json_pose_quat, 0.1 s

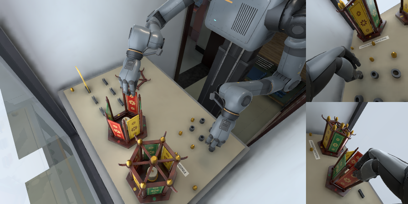R 610 -49 224, 9 9 -99, 84 52 13, 0, tips 16 39 123, 24 53 125, 6 53 124, -13 42 57. L 422 273 86, -1 -1 -100, -90 -43 1, 13, tips 16 -32 123, 25 -62 124, 6 -62 125, -13 -40 66. Base. Camera 827 353 748, -39 -47 -79, -80 60 4
{"right": {"position": [0.610, -0.049, 0.224], "rotation": [0.019, 0.485, 0.872, 0.062], "gripper": 0.000, "thumb": [0.016, 0.039, 0.123], "index": [0.024, 0.053, 0.125], "middle": [0.006, 0.053, 0.124], "ring": [-0.013, 0.042, 0.057]}, "left": {"position": [0.422, 0.273, 0.086], "rotation": [0.005, 0.845, -0.535, 0.000], "gripper": 0.013, "thumb": [0.016, -0.032, 0.123], "index": [0.025, -0.062, 0.124], "middle": [0.006, -0.062, 0.125], "ring": [-0.013, -0.040, 0.066]}, "base": [0.000, 0.000, 0.000]}

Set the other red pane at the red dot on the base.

{"right": {"position": [0.611, -0.048, 0.222], "rotation": [0.020, 0.488, 0.870, 0.067], "thumb": [0.020, 0.062, 0.112], "index": [0.023, 0.038, 0.118], "middle": [0.006, 0.042, 0.118], "ring": [-0.013, 0.041, 0.058]}, "left": {"position": [0.422, 0.274, 0.086], "thumb": [0.017, -0.032, 0.123], "index": [0.025, -0.061, 0.124], "middle": [0.006, -0.062, 0.124], "ring": [-0.013, -0.040, 0.067]}}
